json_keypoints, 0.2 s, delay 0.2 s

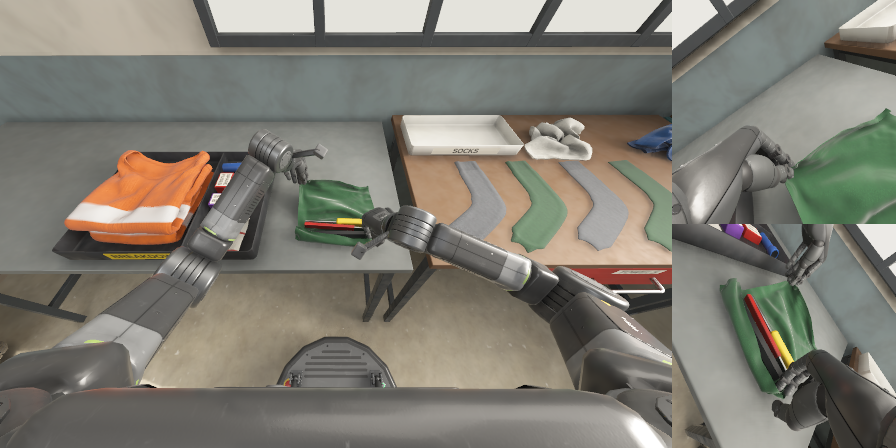R 419 -105 25, 6 -12 -99, 91 42 0, 13, tips 15 33 124, 21 61 125, 4 61 125, -13 60 122, -27 63 109. L 600 102 74, 3 -11 -99, -100 0 -3, 0, tips 17 -46 125, 22 -56 127, 4 -44 124, -13 -47 121, -28 -49 109. Base. Head 0 52. Camera 91 0 562, 58 0 -82, 0 -100 0
{"right": {"points": [412.3, -90.3, 144.1, 404.1, -112.2, 25.3, 434.1, -98.1, 25.2], "thumb": [14.9, 32.9, 124.1], "index": [20.9, 60.9, 125.3], "middle": [4.1, 61.1, 125.0], "ring": [-13.0, 59.7, 122.1], "little": [-27.3, 62.9, 109.4]}, "left": {"points": [595.8, 114.4, 193.6, 589.8, 101.7, 74.0, 609.8, 101.7, 74.7], "thumb": [16.5, -45.7, 124.8], "index": [22.5, -55.6, 127.1], "middle": [3.9, -43.8, 123.9], "ring": [-12.6, -46.8, 121.2], "little": [-28.0, -49.1, 108.8]}, "base": [0.0, 0.0, 0.000], "head": [0.002, 0.908]}

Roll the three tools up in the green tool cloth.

{"right": {"points": [412.7, -89.5, 143.7, 410.6, -108.9, 24.8, 430.1, -99.8, 24.9], "thumb": [15.0, 38.1, 124.1], "index": [20.9, 53.1, 125.3], "middle": [4.1, 54.8, 125.0], "ring": [-13.0, 50.1, 121.6], "little": [-27.4, 54.9, 109.4]}, "left": {"points": [595.7, 114.4, 193.7, 589.7, 101.6, 74.1, 609.8, 101.6, 74.8], "thumb": [22.2, -91.8, 94.9], "index": [18.0, -23.4, 111.2], "middle": [5.9, -34.4, 118.1], "ring": [-12.6, -47.1, 121.6], "little": [-27.8, -49.0, 108.7]}}
